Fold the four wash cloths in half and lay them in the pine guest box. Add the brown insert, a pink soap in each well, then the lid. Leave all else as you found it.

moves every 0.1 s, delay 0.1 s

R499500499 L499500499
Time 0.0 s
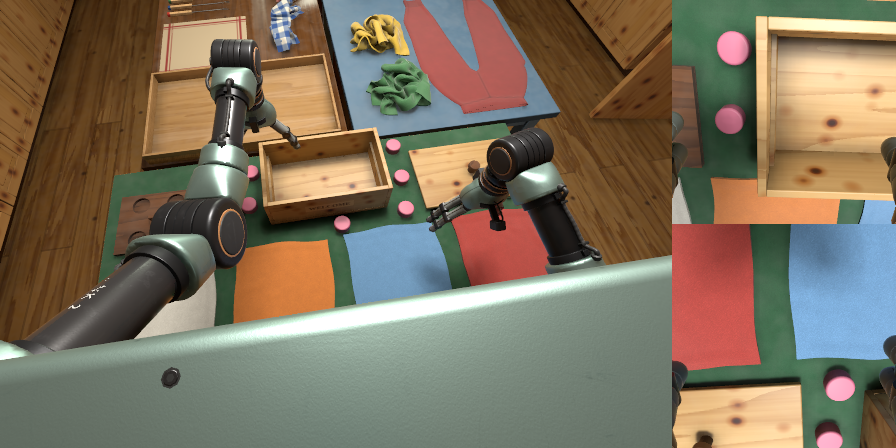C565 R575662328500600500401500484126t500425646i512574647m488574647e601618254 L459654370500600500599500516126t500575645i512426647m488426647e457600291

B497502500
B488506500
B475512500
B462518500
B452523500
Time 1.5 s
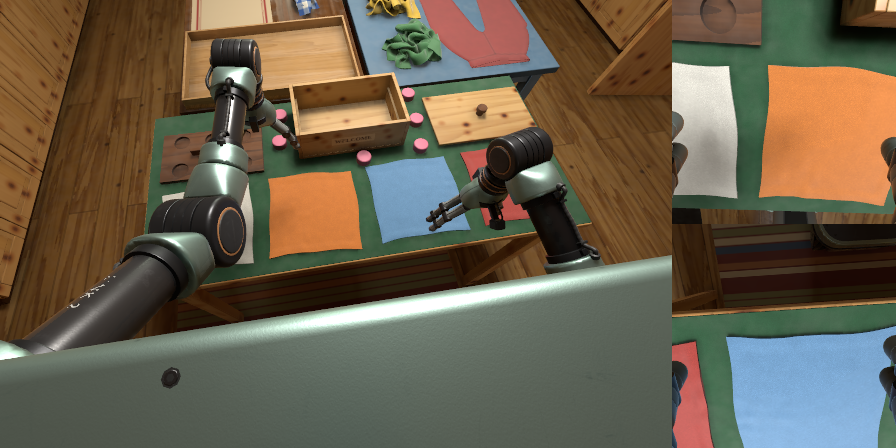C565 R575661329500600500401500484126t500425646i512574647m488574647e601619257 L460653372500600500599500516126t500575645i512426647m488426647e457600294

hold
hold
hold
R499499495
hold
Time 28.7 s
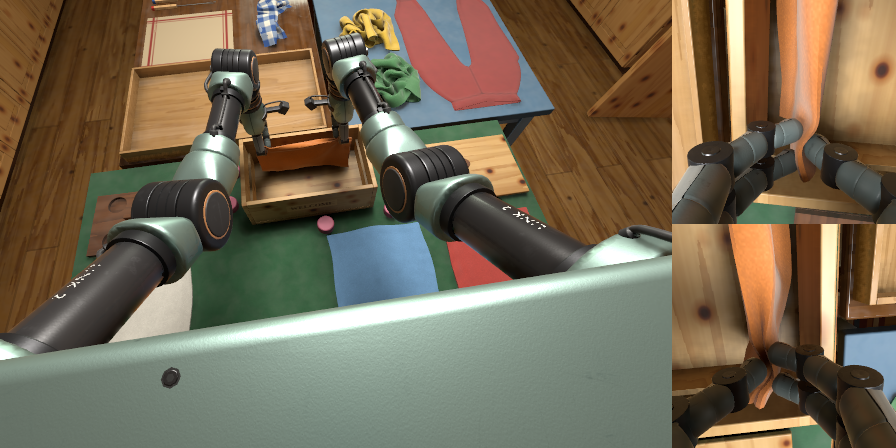C565 R505661388498600509484491598001t500480644i512498645m488499645e533595308 L456661380499600508517509402000t500521644i512504645m488504645e453595295

R500493507504500500500 L499493507504500501500
R500496509504500501500 L499496509505500501500
R499498511505500501500 L498498511505500501500
R499498513505500501500 L498498513505500501500
R499499513505499500500 L497499512504500501500
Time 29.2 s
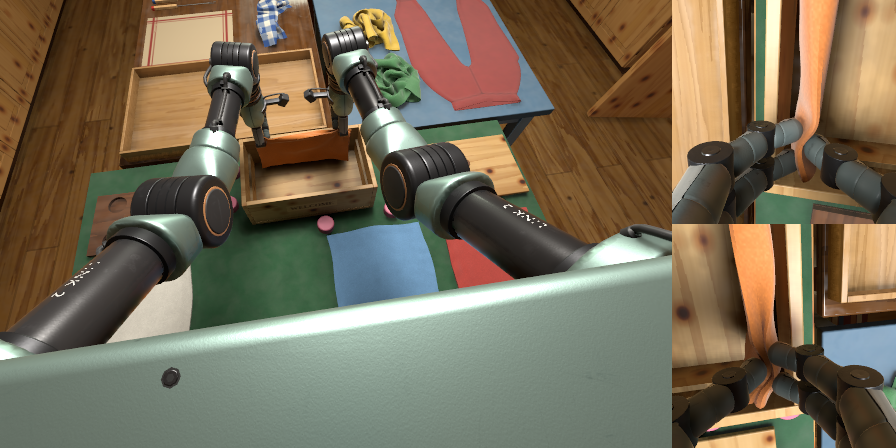C565 R505658393497599516484484597001t500480644i512498645m488499645e533595308 L455658385497599516517516403000t500521644i512504645m488504645e453594296

R499500510504499500500i500485492 L498500510504500501500
R499503506503500501500 L499503506504500500500
R500505502503500501500 L499505502
R501507499 L499507499
R500508498 L499507499
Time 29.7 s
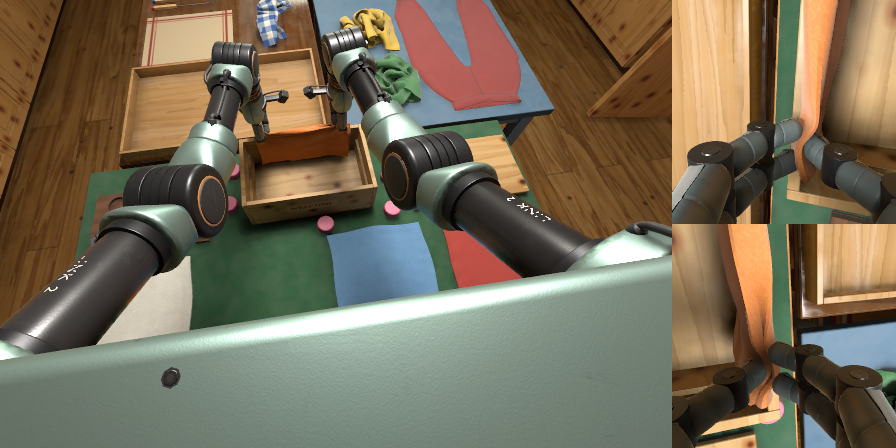C565 R504659398496598521484479596001t500480644i512498646m488499645e533592310 L455659389497598521516521404000t500521644i512504645m488504645e452591298

hold
hold
hold
R501502499 L500502498
hold
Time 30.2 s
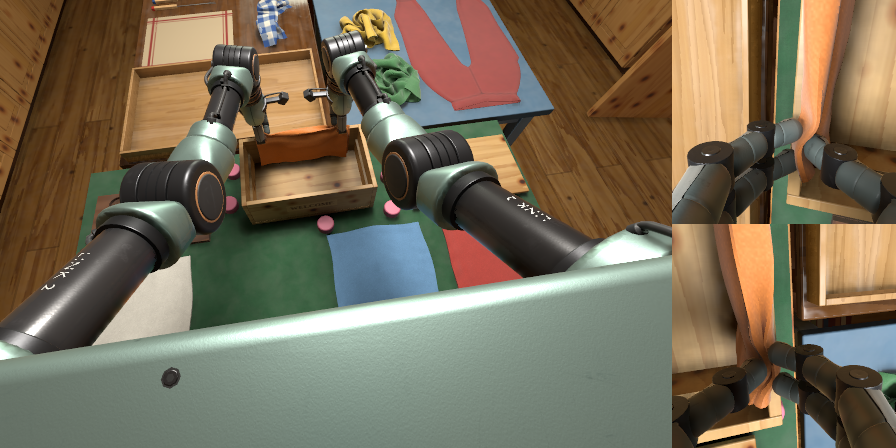C565 R504660398496598522484478596001t500480644i512498646m488499645e533591311 L454660390497598521516521404000t500521644i512504645m488504645e452590299

hold
R501502496499500500500 L500502495
R502503493498500499500 L501503492498501500500
R502505489497500499500 L501505488497501500500
R502505486496500499500 L501504487496500500500
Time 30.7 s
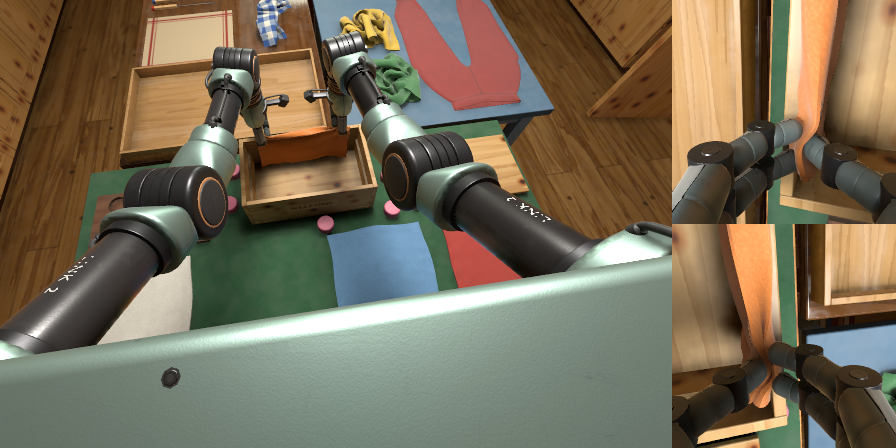C565 R504661396497598520484480597001t500480644i512498646m488499645e533592311 L455661388497598520516520403000t500521644i512504645m488504645e452592298

R503505485496500499500t500520492 L502505485496500499500
R503504485496500499500 L502503485496500499500
R503504484496500499500 L502504484496500499500
R502504485496500499500 L502504485496500500500
R502504485496500499500 L502504486496500500500
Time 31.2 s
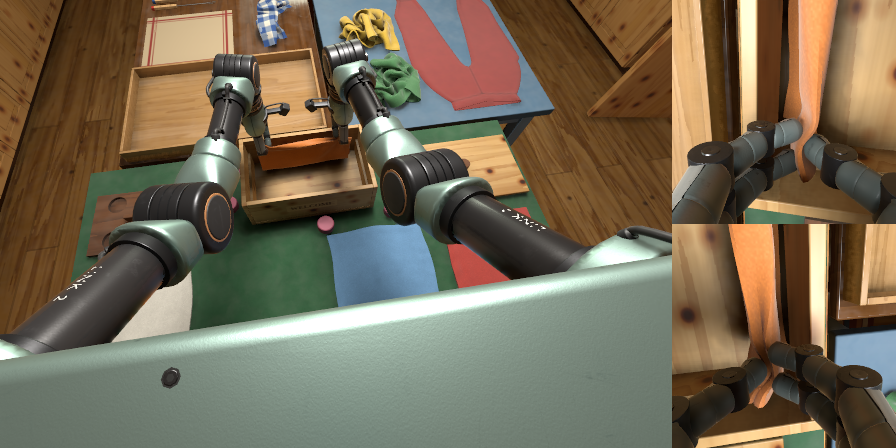C565 R505663389498599513484487598001t500480644i512498646m488499645e533596307 L456663381498599513516513402000t500521644i512504645m488504645e453596294

R503505486496500500500 L502505486496500500500
R503506487496500500500 L501506487496500499500
R503507487496500499500 L501508486496500499500
R502508487496499499500 L501508487496500500500
R502509487496499499500 L502508487496500500500
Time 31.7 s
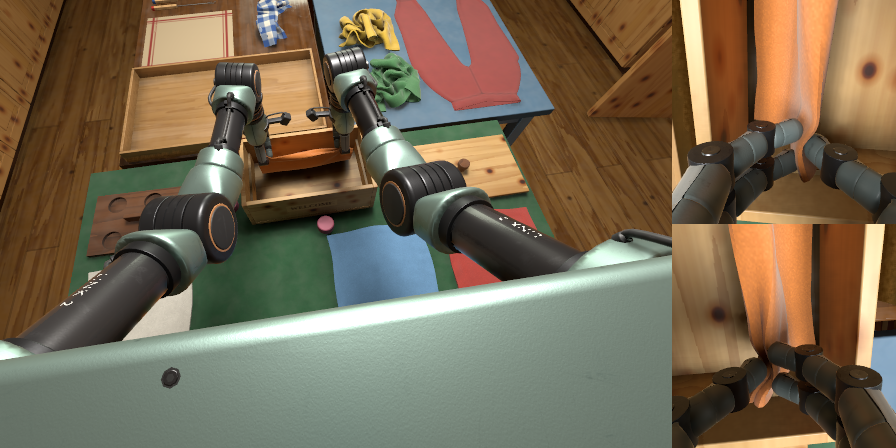C565 R506666383499600506484494599001t500480644i512498646m488499645e533600304 L457666374499600506517506402000t500521644i512504645m488504645e454599292

R502509488496500499500 L502508487496500499500
R502509488496500499500 L501509488496500499500
R502509487497500500500 L501510488
R502510488497500500500 L501510488497500500500
R502510488497500499500 L501510488496500499500
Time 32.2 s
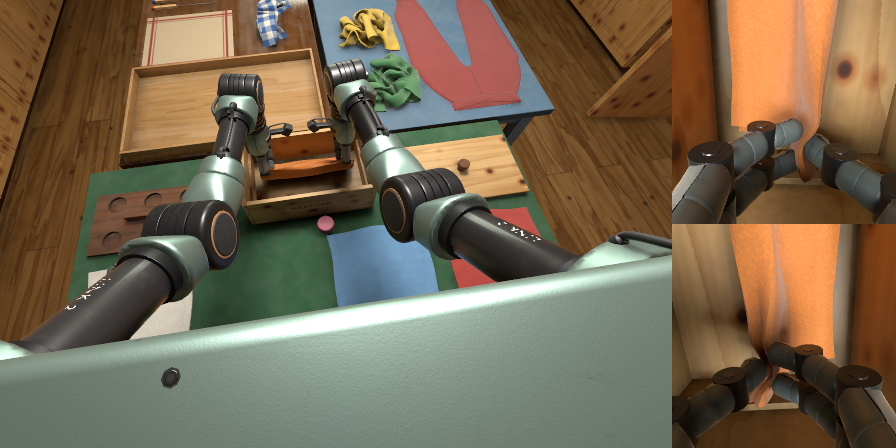C565 R507671377500600499484501599001t500480645i512498645m488498645e533601303 L458671369500600500517500401000t500521644i512504645m488504645e454601290

R502510490497500499500 L501510489496500499500
R502511489496500499500 L501511489497500500500
R502511490497500499500 L501511489497500500500
R502511490497500500500 L501511489497500500500
R502512489497500500500 L501511490497500499500
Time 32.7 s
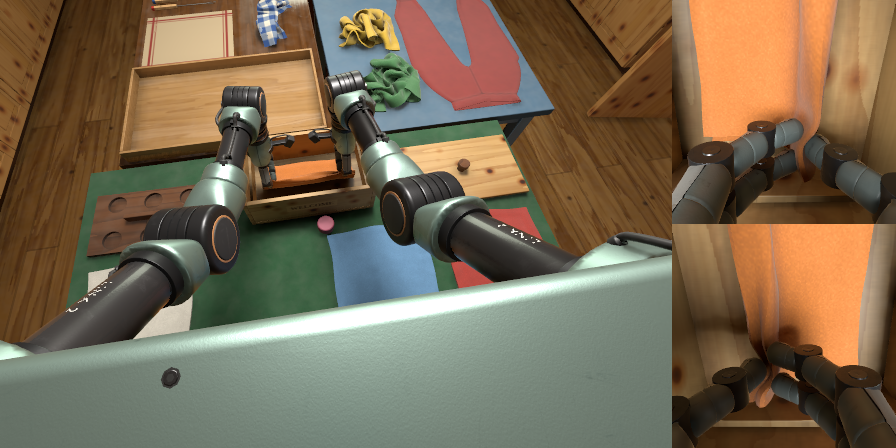C565 R508676372501600493484507599001t500480645i512497645m488498645e534602302 L458676363501600493517493402000t500521644i512504645m488504645e454603289

R502511491497500500500 L501511490497501499500
R502511491497499499500 L501511491497501500500
R501509493 L500509493498500500500
R501507494499500500500 L500507495
hold
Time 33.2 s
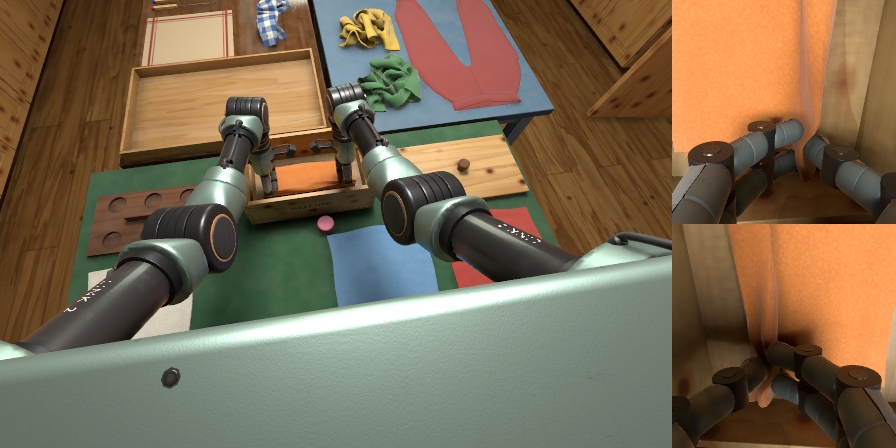C565 R508681368502599489484511598001t500480645i512497645m488498645e534602302 L459681360502599489516488402000t500521644i512504645m488504645e454602289

hold
L500500498
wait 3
Rt500519492i500488493m500488494 Lt500482493i500511494m500511494
Rt500511495i500500497m500500498 Lt500489496i500498498m500498498
Rt500499499i500520501m500517501 Lt500501500i500484501m500484501
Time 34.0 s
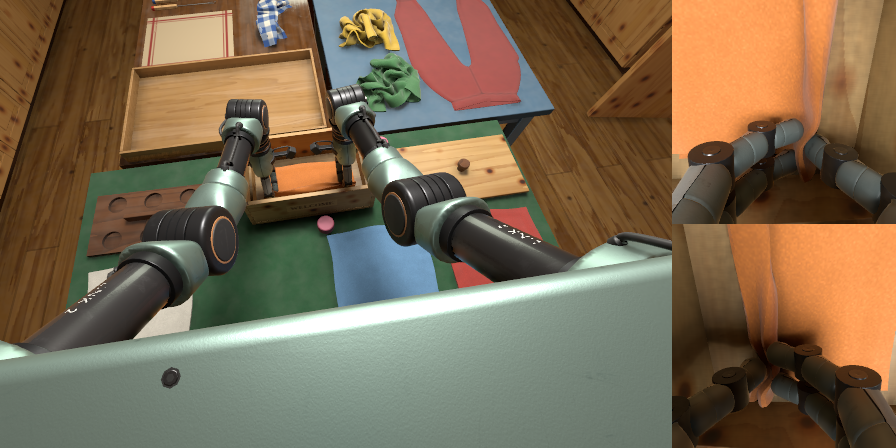C565 R508682368502599489484512598001t500479645i512497645m488498645e534603302 L459682359502599489516488402000t500521644i512504645m488504645e454603289

Rt500491501i500524501m500523501 Lt500508501i500470502m500470502
Rt500488502i500522501m500522501 Lt500511502i500472502m500472502
Rt500492502i500518501m500518501 Lt500508501i500480501
Ri500510501 Lt500503500i500492500m500492500
hold
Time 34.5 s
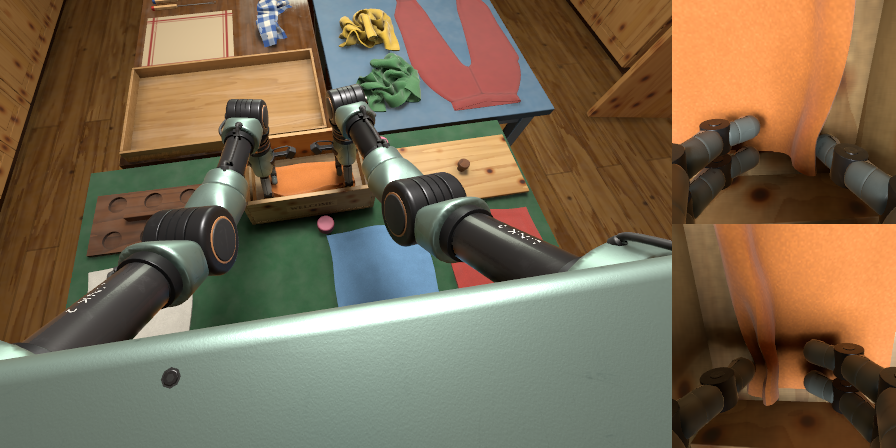C565 R509682368502599489484512598035t500471646i512523646m488523646e534603302 L459682359502599489516488402039t500529645i512474647m488474647e454603289

hold
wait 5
R500499499 L500499499
R500494500 L500494500
R500488501501500500500 L500488501
R500482502502500500500 L500482502502500500500
